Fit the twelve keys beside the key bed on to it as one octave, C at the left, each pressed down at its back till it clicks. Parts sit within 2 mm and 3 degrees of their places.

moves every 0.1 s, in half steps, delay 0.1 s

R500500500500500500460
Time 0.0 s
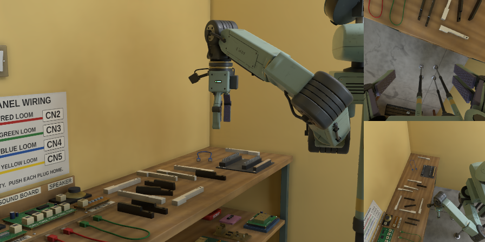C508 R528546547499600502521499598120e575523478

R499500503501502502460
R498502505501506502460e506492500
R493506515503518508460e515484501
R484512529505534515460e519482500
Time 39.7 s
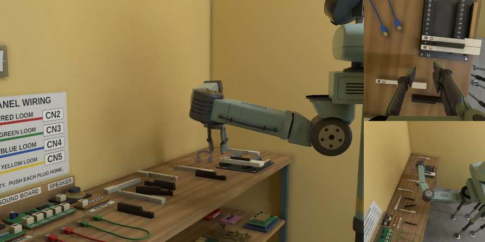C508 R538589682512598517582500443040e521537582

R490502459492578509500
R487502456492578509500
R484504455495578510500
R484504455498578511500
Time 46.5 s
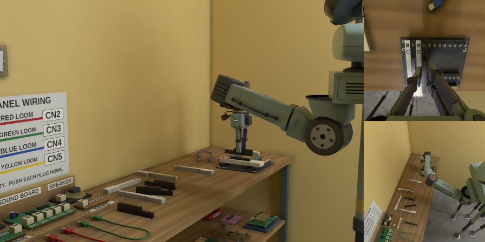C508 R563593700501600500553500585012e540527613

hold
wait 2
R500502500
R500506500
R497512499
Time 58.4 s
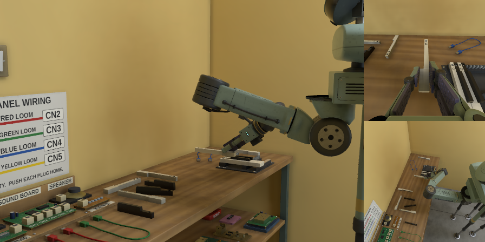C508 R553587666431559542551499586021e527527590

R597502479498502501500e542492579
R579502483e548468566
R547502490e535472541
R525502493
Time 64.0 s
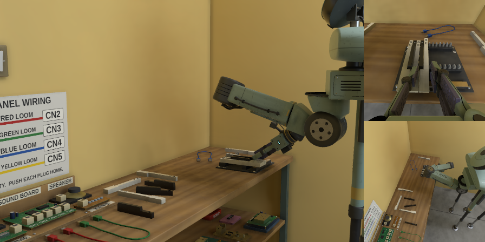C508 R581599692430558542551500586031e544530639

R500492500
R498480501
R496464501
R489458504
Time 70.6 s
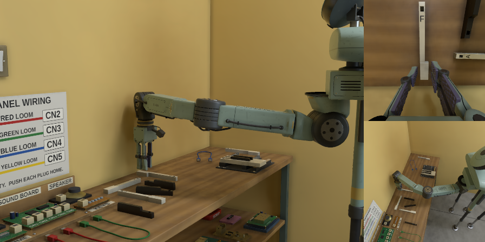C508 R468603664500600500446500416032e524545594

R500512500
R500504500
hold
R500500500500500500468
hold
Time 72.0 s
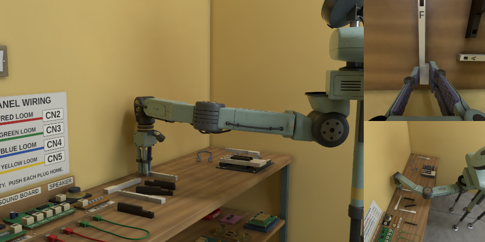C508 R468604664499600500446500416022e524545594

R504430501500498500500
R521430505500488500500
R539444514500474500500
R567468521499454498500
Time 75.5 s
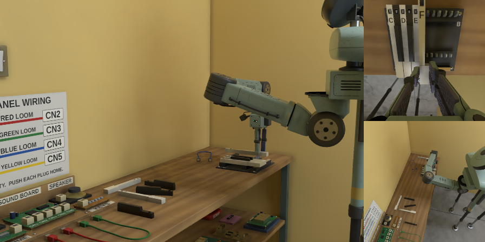C508 R583593698500600500552500585022e535526621

R500514500
R500516500
R500514500
R500512500
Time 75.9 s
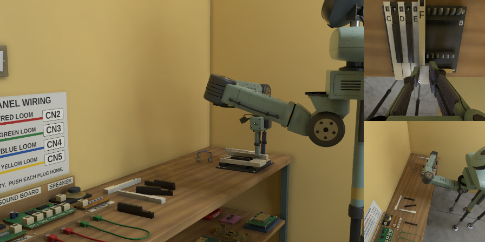C508 R583596698500600500552500585022e535527622

R500510500
R500508500
R500506500
hold
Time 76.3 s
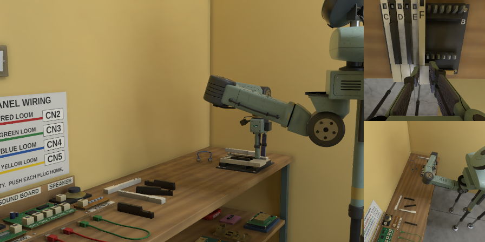C508 R583598698500600500552500585022e535527622

R500504500
hold
hold
R500500500499500498514
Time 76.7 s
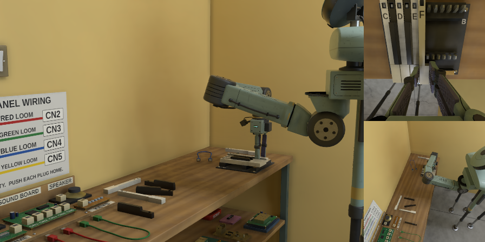C508 R583599698499600500552500585022e535528622

R500500500499500498509
hold
hold
hold
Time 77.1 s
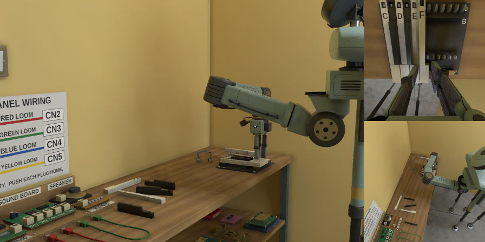C508 R583599698500600500552500585031e534528622

R500492500
R498484501
R496474501501500502500
R489472506502500506500
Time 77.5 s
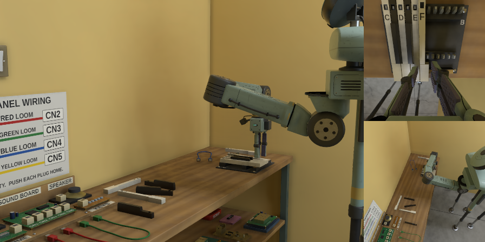C508 R582595698500600500552500585031e535526621

R465480514506500513500
R438490523513502519500e499488485
R414498532518500528500e488514483
R399504537520500533500e488516483
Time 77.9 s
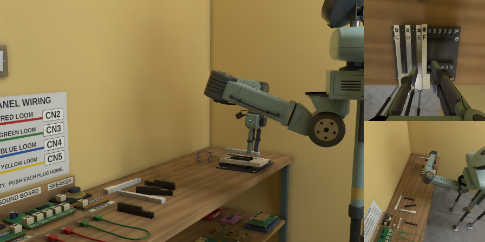C508 R570593702486599509553500585031e534525619

R403508538520500533500e493502486
R414508532519500531500e498494488
R442506522514500523500
R468506511508500512500
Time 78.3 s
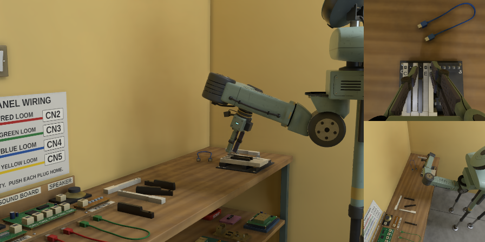C508 R552594709466592520552501585031e533525616

R487506505
R496510501
R500514500
R500518500
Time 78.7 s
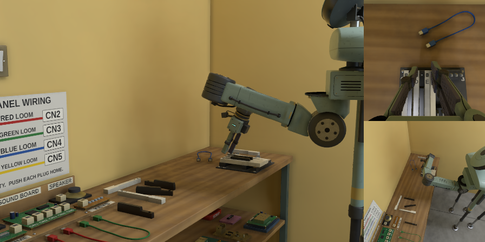C508 R551596710464591522552500585031e533526616

R502516499
R502518499
R502518499
R502518499
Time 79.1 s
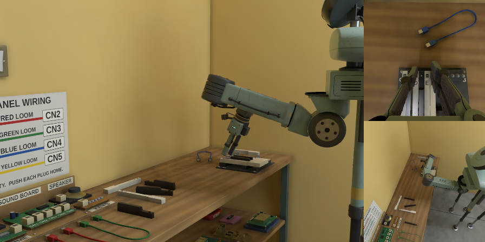C508 R551597710464591523552499585031e533527616

hold
hold
hold
R501508496
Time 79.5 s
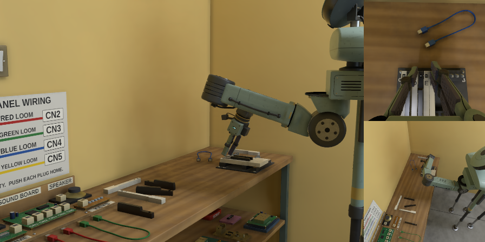C508 R551597710464591523553499585031e533527616

R501494496496500501508
R498472494
R496450493e497492486
R481456475501500504500e485512467
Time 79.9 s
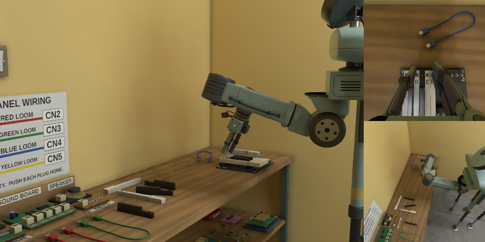C508 R550592709464591522553500585040e533525615

R465476455504500507500
R445492432506500511500
R430496412506500513500
R421498400509500514500
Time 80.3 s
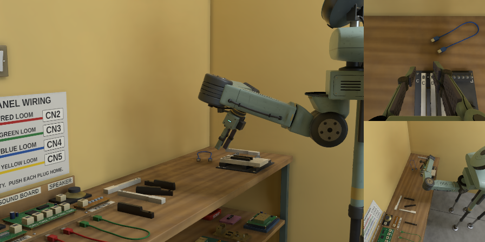C508 R540588695458587526553500585040e529525597

R421500398509500514500
R423500400509500514500
R420500396507500514500
R420498396507500514500
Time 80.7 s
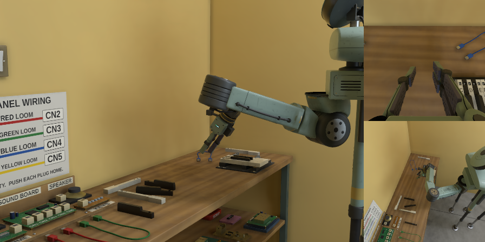C508 R523588673449580532553500585040e530526567

R423500400509500514500
R420500396510500516500
R420500396510500516500
R421502398509500514500e570528383
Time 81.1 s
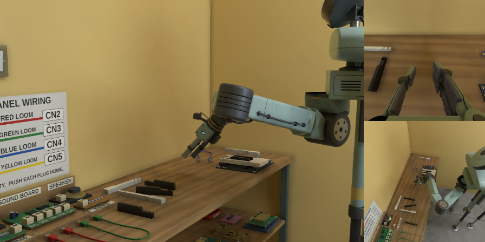C508 R506588651441571538553500585040e541532539

R420506396507500514500e576528394
R424512403507500514500e571532412
R431520411509500514500e567542424
R449524431506500511500
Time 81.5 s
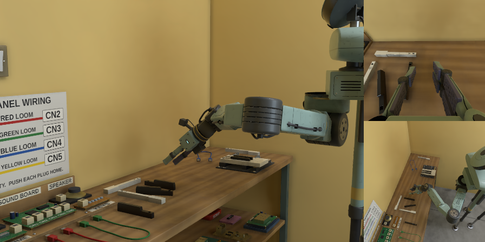C508 R490590631434563542554500584040e556539519

R465524453504500507500
R482516479
R496508493
R499502498
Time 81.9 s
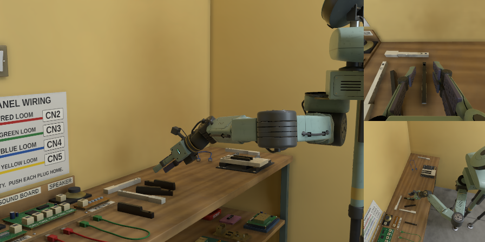C508 R485594624432560543554500584040e560544515

hold
hold
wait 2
R500508500
R500516500500500500481
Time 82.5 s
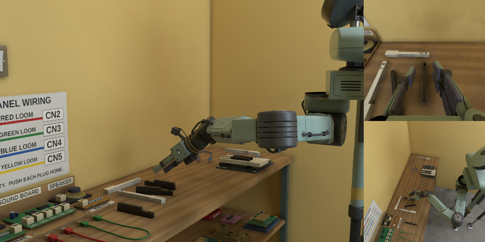C508 R485595624432560543554500584040e560545515

R500528500
R500538500501500502500
R501542502e496534501
R500540500e496526501
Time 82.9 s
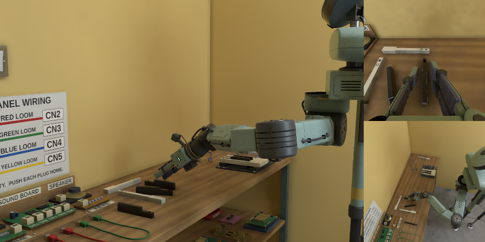C508 R485602624432559543554500584021e560551515

R500526500e498518501
R500514500e498512501
Re500504500
hold
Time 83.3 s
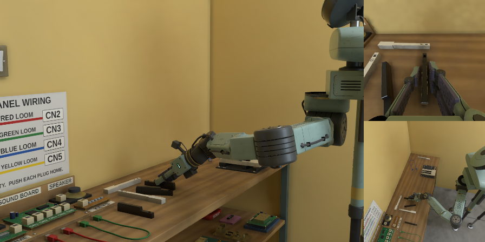C508 R485606624432559543554500584021e559554515

R500500500498500501479
hold
hold
hold
hold
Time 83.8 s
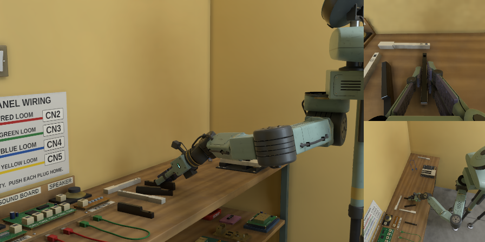C508 R485606624432559543554501584012e559554515

hold
hold
hold
R500492500
R500478500
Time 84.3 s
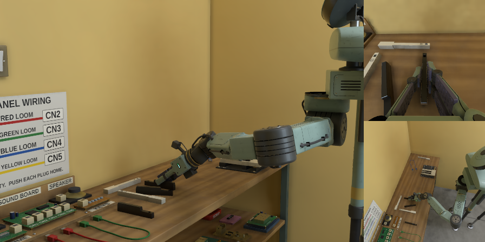C508 R485605624432559543554501584012e559553515

R502452499
R503430503
R512424517e497436510
R526432538e485444518
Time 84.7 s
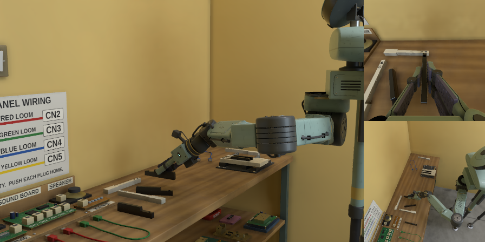C508 R486592626432559543554501584012e559543516

R544460565e461474535
R560482589e437498556
R571496601e423506577
R579500608e416502599
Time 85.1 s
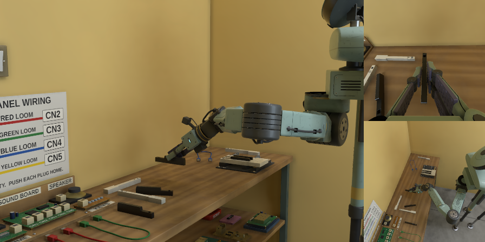C508 R498587643432559543554501584012e547540527

R583500607e418500611
R588500607e421500627
R588502603e432498640
R594502601e443496653
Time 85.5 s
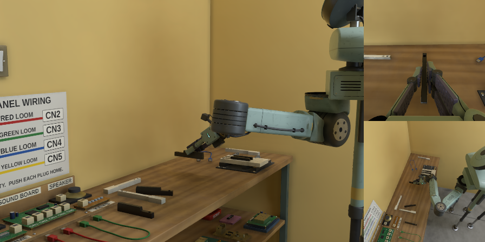C508 R516587666432559543554501584012e531540554

R598500593501498497500e459494658
R598500589
R602500588500500500500
R605502584e508482664
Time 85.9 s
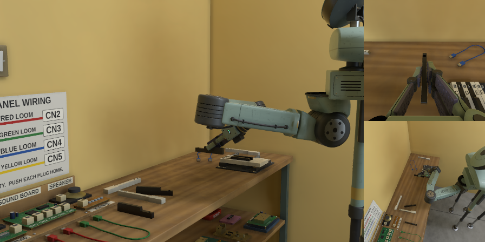C508 R538587685432559542553500585012e525540588

R611502582e529462665
R609504577e549446654
R603512570e554468638
R587518561e549498612
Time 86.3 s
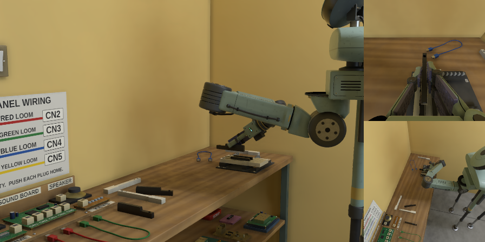C508 R560588702431559542553501585012e533531621

R564524544e543498581
R536522524e533482546
R514514510e517482518
R505508502e506496506
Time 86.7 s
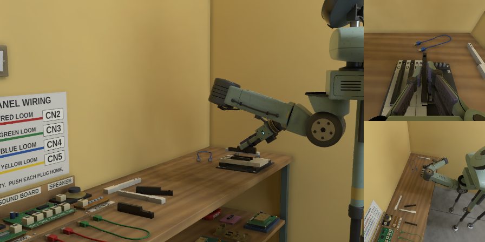C508 R570592708431559542553501585012e540529634

hold
hold
hold
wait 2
R498504501500498500500
